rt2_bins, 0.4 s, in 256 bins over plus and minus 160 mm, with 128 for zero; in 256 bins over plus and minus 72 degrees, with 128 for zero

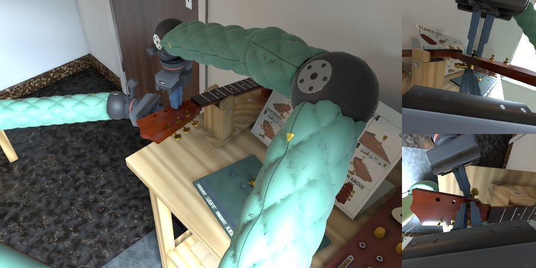R 762 143 1025, -1 0 -100, 100 -6 -1, 9. L 762 154 973, 6 -98 17, -100 -6 0, 0. Base. Camera 73 -295 1719, 62 33 -71, 46 -89 -1

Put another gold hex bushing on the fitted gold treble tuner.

0 128 128 128 128 127 191 199 128 128 127 128 128 128 255 128 128 128
